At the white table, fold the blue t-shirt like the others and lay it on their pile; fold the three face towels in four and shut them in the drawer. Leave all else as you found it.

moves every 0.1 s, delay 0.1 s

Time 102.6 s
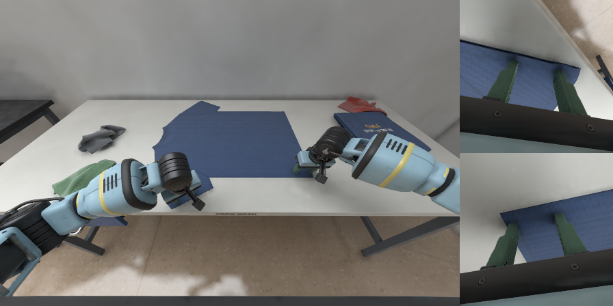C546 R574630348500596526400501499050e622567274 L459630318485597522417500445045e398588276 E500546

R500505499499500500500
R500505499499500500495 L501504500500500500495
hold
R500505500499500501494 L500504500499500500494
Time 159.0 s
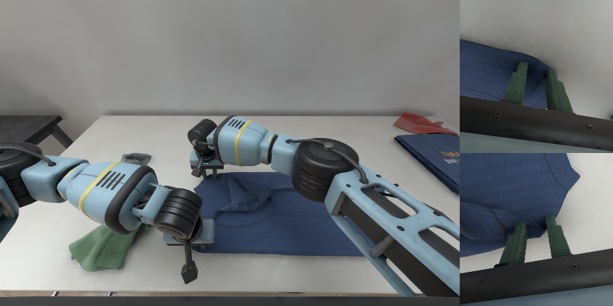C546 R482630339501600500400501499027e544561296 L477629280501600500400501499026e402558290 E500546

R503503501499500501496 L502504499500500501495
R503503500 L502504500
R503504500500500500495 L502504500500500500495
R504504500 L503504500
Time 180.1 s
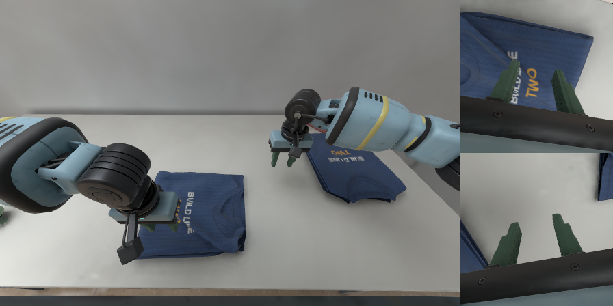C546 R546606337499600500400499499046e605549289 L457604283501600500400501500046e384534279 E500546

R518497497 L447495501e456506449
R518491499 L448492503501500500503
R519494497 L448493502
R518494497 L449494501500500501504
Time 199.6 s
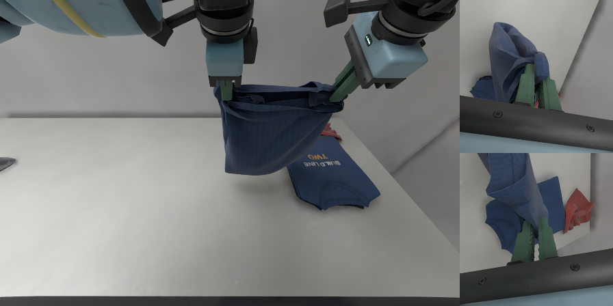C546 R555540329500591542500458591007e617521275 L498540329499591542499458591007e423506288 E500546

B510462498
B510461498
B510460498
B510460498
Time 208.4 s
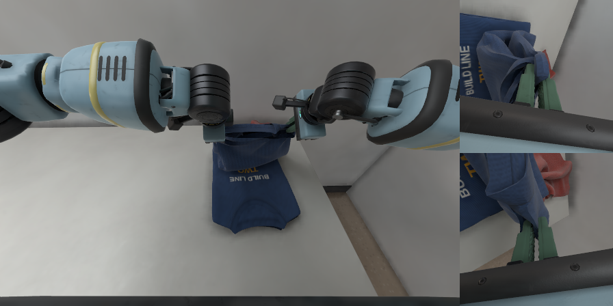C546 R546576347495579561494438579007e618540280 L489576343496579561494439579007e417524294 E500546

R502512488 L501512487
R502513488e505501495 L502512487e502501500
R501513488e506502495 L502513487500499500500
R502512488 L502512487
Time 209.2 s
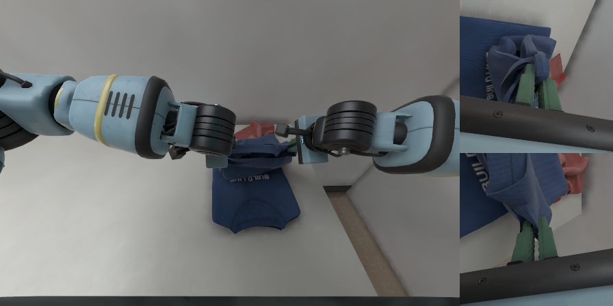C546 R547586337494579562494438578007e622544276 L490586332495579561493439579007e418527295 E500546

R502513488 L501513487501499501500
R502512489 L501511488
R501507493 L501507492500500500500
hold
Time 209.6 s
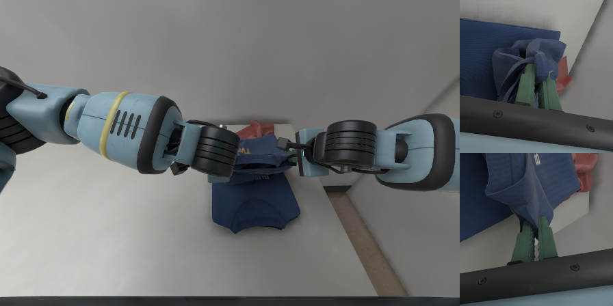C546 R548592332494579561494438578007e624547274 L491591327494579562493438578007e419530296 E500546

hold
hold
hold
hold
L500500500
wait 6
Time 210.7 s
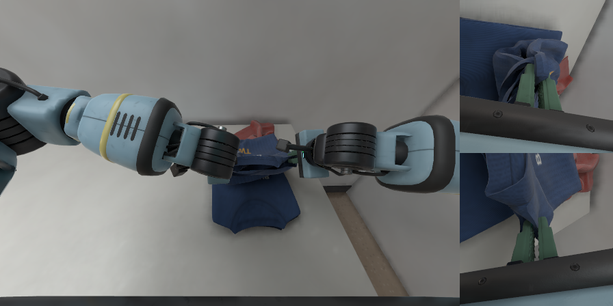C546 R548592332494579561494438578007e624547274 L491592327495579561493439579007e419531296 E500546

R501504495499500499500 L500504495499500500500
R502507489497500499500 L501507490497500500500
R502509486496501500500 L501509487497501500500
R501509486496501500500 L501508487497501500500
R501509486497500500500 L501509488497500500500e501502501
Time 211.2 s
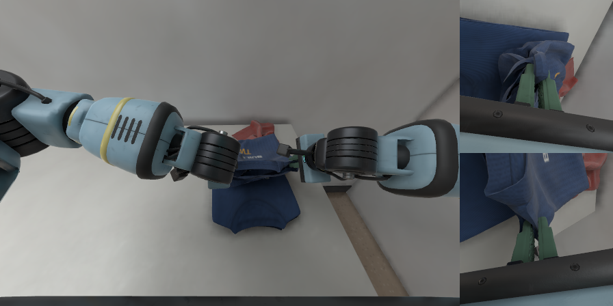C546 R548594328495581559493441581007e625548274 L491594323495581559493441581007e419532296 E500546

R502509486497500500500 L501509488496500500500e501502501
R502509486496501500500 L501509487496501500500e501503501
R501509487496501499500e501499499 L502508488497501500500e501504502
R501509488497501499500 L501509489497501500500e501506501
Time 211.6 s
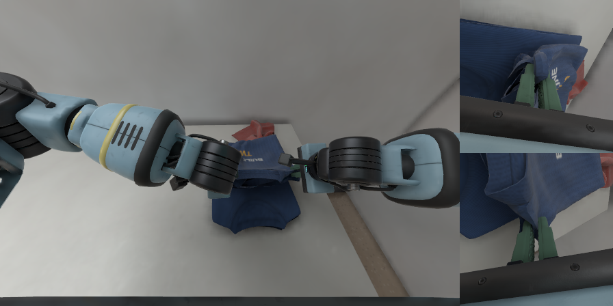C546 R549598321496584554494446584007e626549272 L492598317496584554494446584007e420533296 E500546

R501510490497500500500 L502511489497500500500e503504501
R502513489496500500500 L501514489497500500500e503508502
R502511490497500500500 L502511490497500500500e503507501
R502513489497500500500 L501513489496500500500e503508501
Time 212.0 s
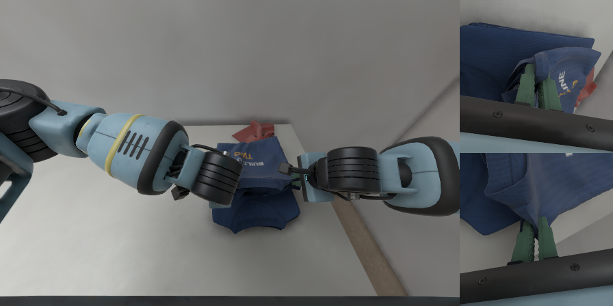C546 R550602318496586550494449586007e626550272 L493602313496586551494449586007e421536297 E500546

R501510491498500500500 L502509491
R502514489497500500500 L501514489497500500500
R502511490497500500500 L501511490497500500500
R501510492497500500500 L501511492497501500500
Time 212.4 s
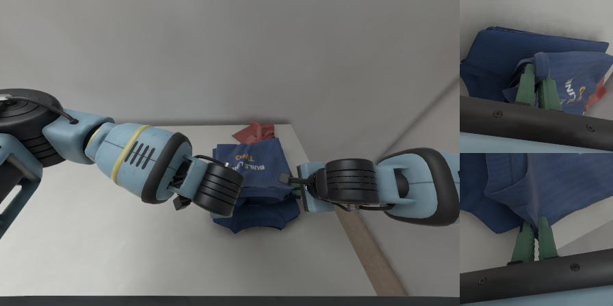C546 R550608313496588547494453588007e627553271 L493608309496588547493453588007e422539298 E500546

R500510493 L501510493498501500500
R501511494498500500500 L501510494498500500500
R501510494 L500510494498500500500
R501510495498501500500 L500511494
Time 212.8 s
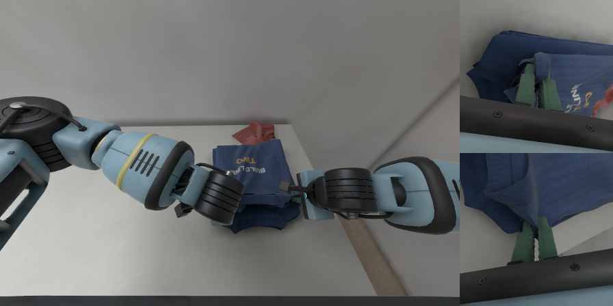C546 R551613310496590544493456589007e628555270 L494612306496590544494456590007e423543298 E500546

R500510494 L500510494498500500500
R500506497499500500500 L501506496
hold
L500501500
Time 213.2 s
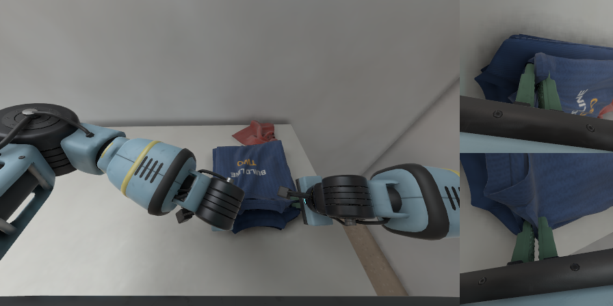C546 R551616308497591542494457590007e628557269 L494616304497591542493458590007e424545298 E500546

hold
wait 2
R499502497496500499500 L498502499496501500500
R498503495492500499500 L497503498492501499500
R497503494490501499500 L496504498490500499500
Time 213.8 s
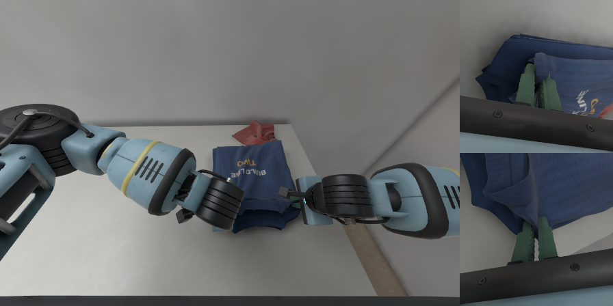C546 R551617308497591540494459591007e627556270 L494616304497591540494460591007e423545298 E500546

R498503494489501499500 L495504497489500500500
R498503494489500500500 L496504497489501500500
R498503494490500500500 L496503498490501499500
R497504494490500499500 L496504498490500499500
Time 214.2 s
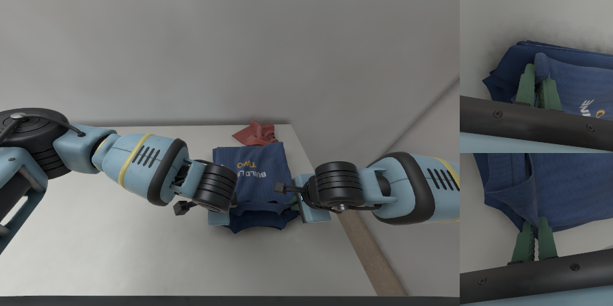C546 R550618305498596526494474596007e625556272 L492618303498596526494474596007e419547297 E500546

R497504494490500499500 L496504497490501500500
R497504493489501499500 L495504497490501500500
R498505493490501499500 L495504496490501500500e495501499
R498504495493500500500e497499504 L496503497493500500500
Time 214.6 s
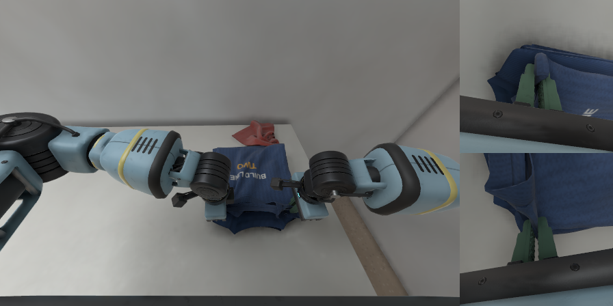C546 R549618303499599513495487599007e623556275 L491619302500599513495487599007e415548296 E500546

R500504497e499498502 L498503498
hold
hold
hold
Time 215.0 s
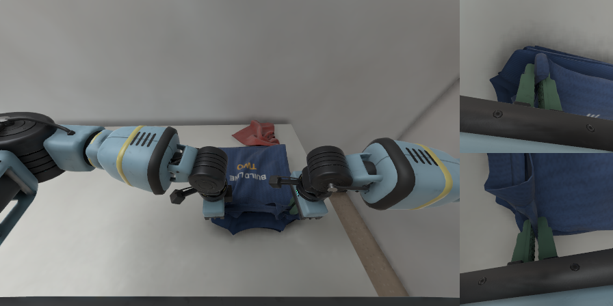C546 R548618302499600508495492600007e622554276 L490618301501600507494493600007e415547296 E500546

R501507498 L499506499
R501511498 L499509499
R501513498 L498511499
R501514498 L498513499
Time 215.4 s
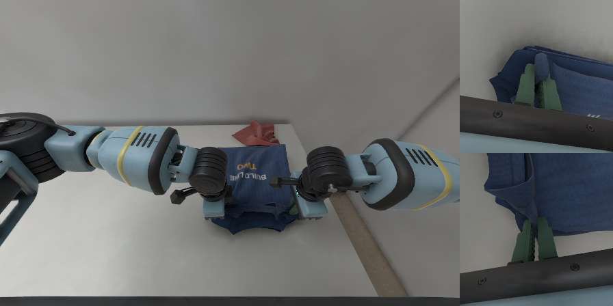C546 R548618302499600508495492600007e622555276 L490619301501600508494492600007e415548296 E500546

R501514499 L498513499
L498513499498500502500
hold
hold
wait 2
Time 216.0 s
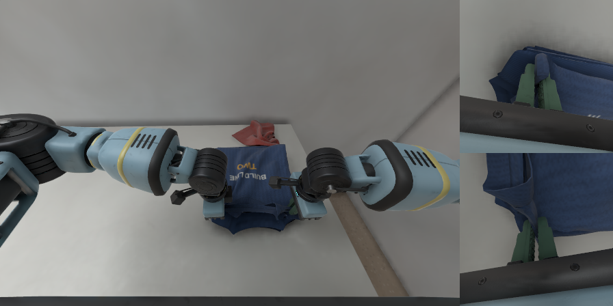C546 R548619303499600509495491599007e622555277 L490619302501600509494492599007e415548297 E500546

R501507498 L498507499
R501503498498500499509 L498502499498500502509
R501503497 L499502497
R500503495499500500509 L499503495499500502512
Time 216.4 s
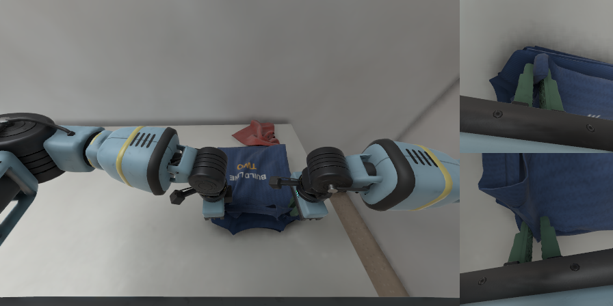C546 R548618301500600507495493600016e622555276 L490618301501600507495493600016e414548296 E500546

R501502495 L499502495
R501502496500500500506 L500502496500500501506
R501502496 L500502496
R500502496500500500506 L500502497500500500506
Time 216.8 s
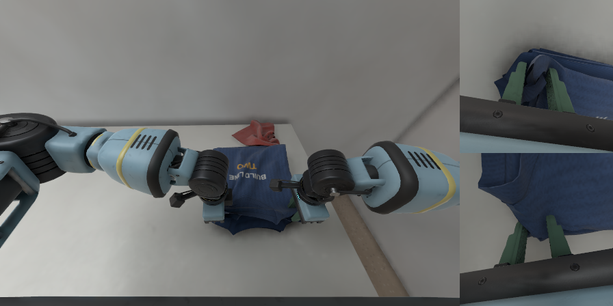C546 R548618300499600507495493600028e622555275 L490619299500600507495493600028e415548296 E500546

R500502496 L500502497
R501502497500500500505 L500501497500500500505
R501502496 L500502496
R500502496499500500506 L500502496500500500506
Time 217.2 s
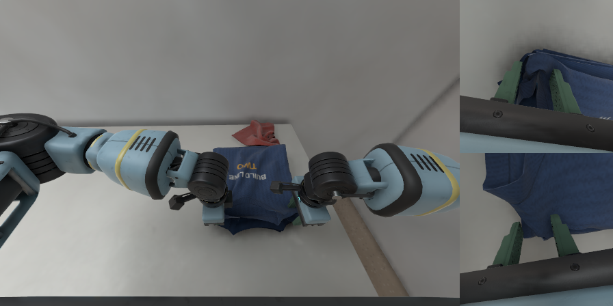C546 R548619298499600508495492600039e623555275 L490619297500600507495493600039e415548296 E500546

R500502496 L500502496
R500502497500500499506 L500501497499500500506
R501502496 L500501497
R500501496500500500506 L500501497500500501506
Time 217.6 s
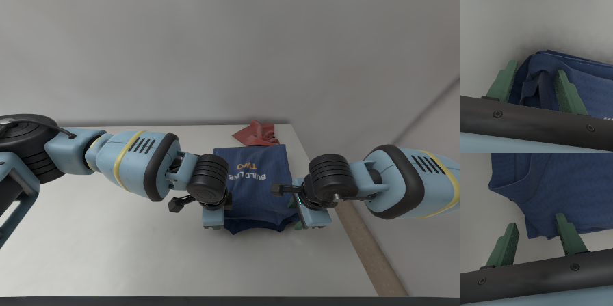C546 R548619297500600507495493600051e623555275 L490619296500600507495493600052e415548296 E500546

R500501496 L500502496
R501501497 L500501497
hold
R500500498 L500500498
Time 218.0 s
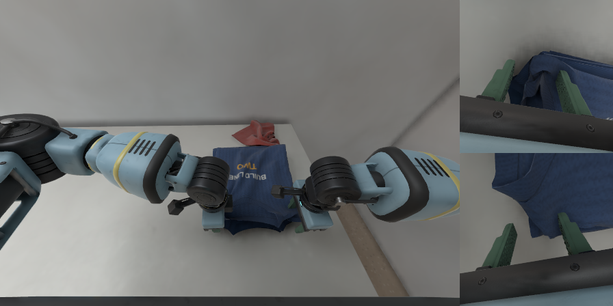C546 R548619296499600507495493600057e623555274 L490619295499600507495493600058e415548296 E500546

R500493498 L500493498
R500485498500500500505 L500484498500500500505
R500481498 L500480498e499486500
R502480498499499500500 L498480499499499500500e496485499
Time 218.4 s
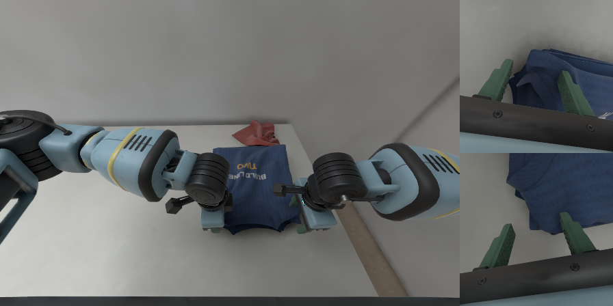C546 R548614295499600508495492600062e624554274 L490615294499600507495493600063e415547296 E500546

R512482501499495499500 L485483499499495499500
R522486502499491499496 L471486500499491499496
R526487502499489500500 L463489499498489500500
R528486502498489500500 L462488499498488500496
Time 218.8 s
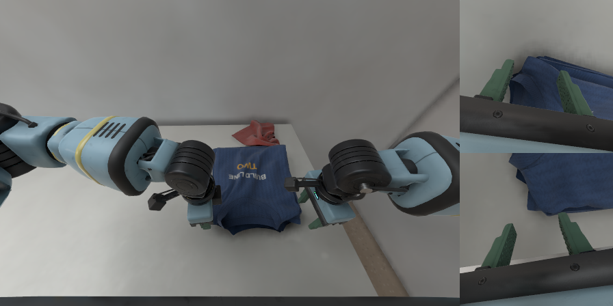C546 R555607295499600506486494599058e628550270 L482608294500600506486494599059e408542294 E500546

R528487503498489499500e516489478 L463488499498488500500
R528487503499489499496 L463489500498489500500
R528487503499489499500 L462489500498489500500e464493476
R528487502498488499500 L462488499499489500496e464492473
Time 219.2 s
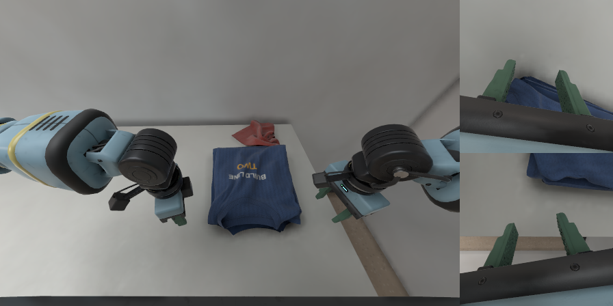C546 R567602296499600504470496595054e635546260 L466603293499600503469497595056e392540285 E500546

R528486502498488499500 L463488499499489500500
R528486503499489499496 L463488500498489500500
R527488503498489499500 L463489499498489500500
R526487503498490500500 L465489499498489500500
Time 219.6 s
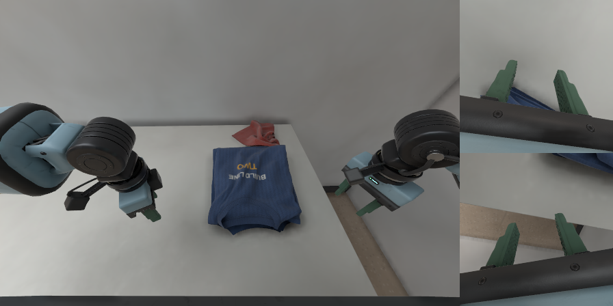C546 R579596298500600501454499589050e640544251 L450598293500600501454499589052e378538273 E500546

R516492501499494500500 L479493500499493500500
L492497500500498500497
L499500501500500500497
hold
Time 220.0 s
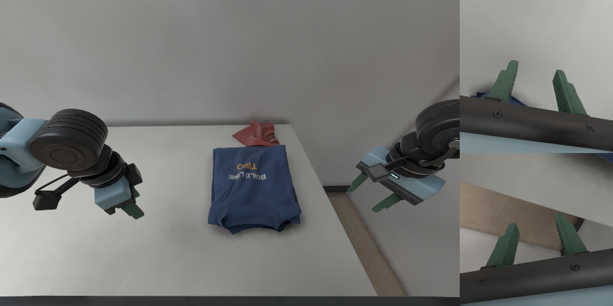C546 R584593298500600500447500585050e642544247 L442595293500600500447500585049e370538265 E500546

hold
hold
B500501496
B502501483
B505502465
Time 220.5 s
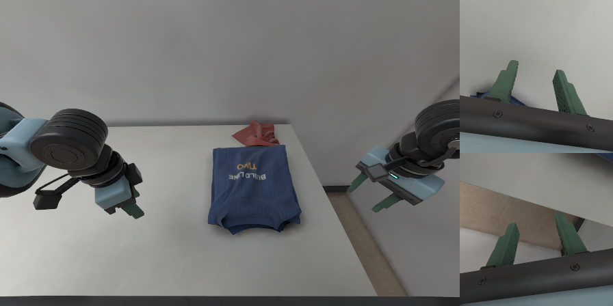C546 R584593298500600500447500585050e642544247 L442596293500600500447500585049e370538265 E500546

B507503449
B508504439
R500500500500499500500 B509505437
L500500499 B508504440
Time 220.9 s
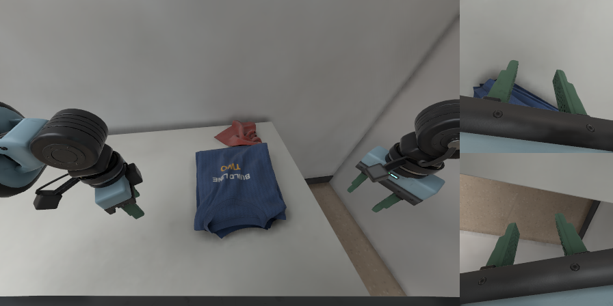C546 R584593298500600500447500585050e642544244 L442596293500600500447500585049e372538268 E500546

B507503450
B505502466
B502501484
hold
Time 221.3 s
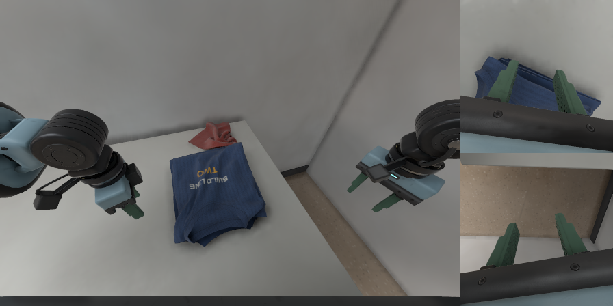C546 R584593298500600500446500584050e642544247 L442596293500600500447500585049e370538265 E500546

hold
hold
R500500501
hold
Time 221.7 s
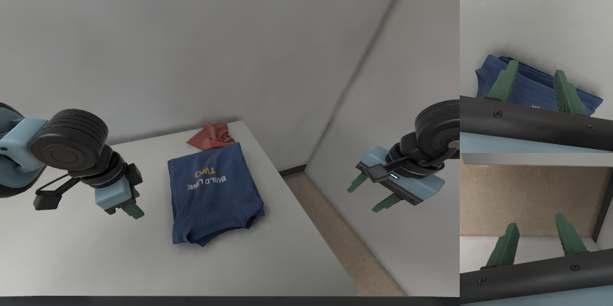C546 R584593298500600500446500584050e642544247 L442596293500600500447500585049e370538265 E500546

hold
hold
L498499511502494499500
L495499522504489497497
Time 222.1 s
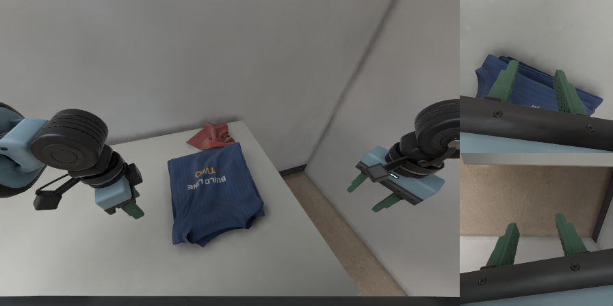C546 R584593298500600500447500584050e642544247 L442596293500600500446500584049e370538265 E500546

L494499527505487496500
L494499527505486496500
L494498527505486497500
L494498527505487497497
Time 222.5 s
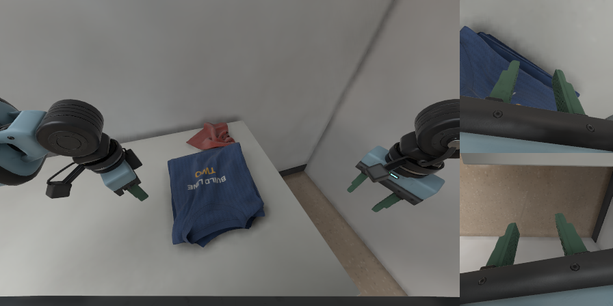C546 R584593298500600500446500584050e642544247 L439595304505600507430498571046e370539263 E500546

L494498528506487497500
L494499527506486496500e499499499
L494499527505486496500
L493498527505487497497
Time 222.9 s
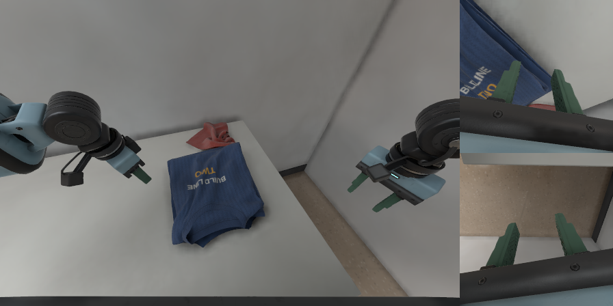C546 R584593298500600500446500584050e642543247 L437594316507598516417497556043e370539263 E500546

L494498527505487497500
L494499526505487497500
L493498527506487496500
L493498527506486496496
